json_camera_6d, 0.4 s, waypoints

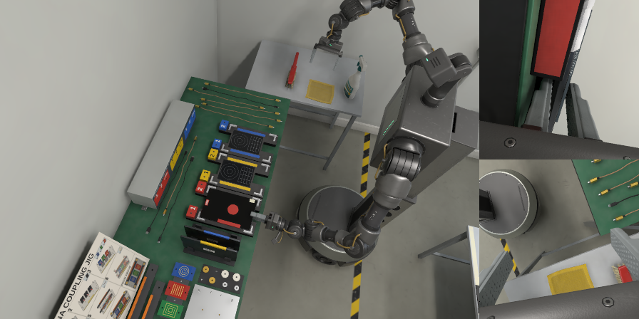R 419 -480 1604, -18 74 64, -91 -38 18, 110. L 63 267 1529, -95 -29 12, 5 -51 -86, 17. Base. Camera 1475, 5 -51 -86
{"right": {"position": [0.419, -0.480, 1.604], "rotation": [-0.373, 0.553, -0.745, -0.910, -0.376, 0.176], "gripper": 0.110}, "left": {"position": [0.063, 0.267, 1.529], "rotation": [-0.307, 0.811, -0.499, 0.049, -0.510, -0.859], "gripper": 0.017}, "base": [0.000, 0.000, 0.000]}

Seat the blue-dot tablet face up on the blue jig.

{"right": {"position": [0.419, -0.480, 1.604], "rotation": [-0.373, 0.553, -0.745, -0.910, -0.377, 0.175], "gripper": 0.110}, "left": {"position": [0.119, 0.293, 1.506], "rotation": [-0.303, 0.715, -0.630, 0.089, -0.637, -0.766], "gripper": 0.032}, "base": [0.000, 0.000, 0.000]}
